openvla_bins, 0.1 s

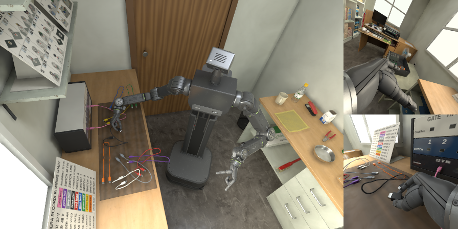R -402 108 1491, 38 90 21, -77 43 -47, 8, tips 13 24 105, 13 52 106, 5 37 54, -9 36 47, -18 35 43. L 288 381 1129, -89 45 1, -39 -78 48, 61, tips 13 11 103, 13 -88 104, 5 -37 62, -8 -34 56, -18 -32 50. Base. Camera 1282, 8 -65 -76

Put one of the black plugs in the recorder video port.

126 121 124 128 133 135 0 128 131 127 128 126 126 128 128 128 128 128 128 128 128 128 128 128 128 128 128 128 191 128 128 128 128 128 128 128 128 128 128 128 128 128 128 128 128 128 128
